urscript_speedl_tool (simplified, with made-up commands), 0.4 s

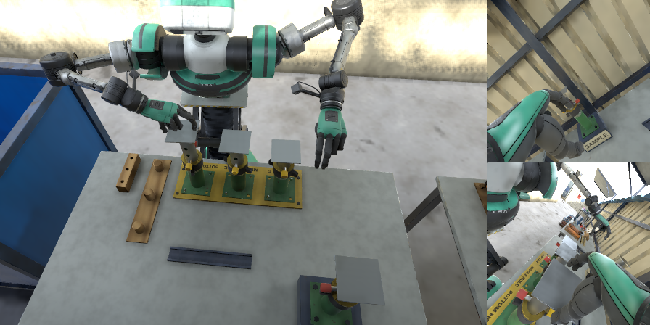R -219 725 665, 25 97 -1, 97 -25 -4, 90, tips 15 -6 124, 24 99 126, 6 99 126, -10 40 66, -22 39 60. L 205 681 505, -7 88 -47, 13 48 87, 66, tips 15 -6 124, 24 -87 125, 6 -88 125, -10 -40 66, -21 -39 60. Base. Camera 1074, -1 81 58, 100 1 0

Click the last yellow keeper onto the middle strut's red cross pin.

right: speedl(in_tool([0.002, -0.013, -0.005, 0.00, 0.00, 0.00]), a=5)
right: rq_move(18)
right: set_thumb([0.000, 0.000, 0.000])
right: set_index([0.000, 0.000, 0.000])
right: set_middle([0.000, 0.000, 0.000])
right: set_ring([0.000, 0.000, 0.000])
right: set_little([0.000, 0.000, 0.000])
left: speedl(in_tool([0.000, 0.000, 0.000, 0.00, 0.00, 0.00]), a=5)
left: rq_move(79)
left: set_thumb([0.000, 0.000, 0.000])
left: set_index([0.000, 0.000, 0.000])
left: set_middle([0.000, 0.000, 0.000])
left: set_ring([0.000, 0.000, 0.000])
left: set_little([0.000, 0.000, 0.000])
set_base([0.000, 0.000, 0.000])
